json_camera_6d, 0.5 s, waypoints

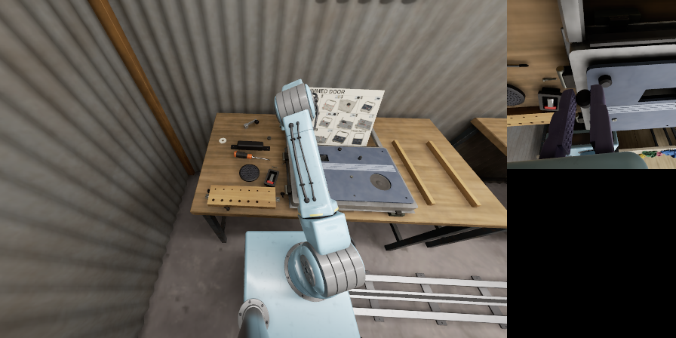R 210 -163 868, 4 77 63, 99 -11 8, 16. Base. Head 0 55. Camera 740, 0 -57 -82
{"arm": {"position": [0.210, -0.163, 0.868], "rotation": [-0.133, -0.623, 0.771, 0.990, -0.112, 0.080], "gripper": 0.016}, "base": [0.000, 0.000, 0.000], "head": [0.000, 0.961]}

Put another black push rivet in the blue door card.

{"arm": {"position": [0.342, -0.162, 0.822], "rotation": [-0.224, -0.847, 0.482, 0.974, -0.185, 0.129], "gripper": 0.000}, "base": [0.000, 0.000, 0.000], "head": [0.000, 0.961]}
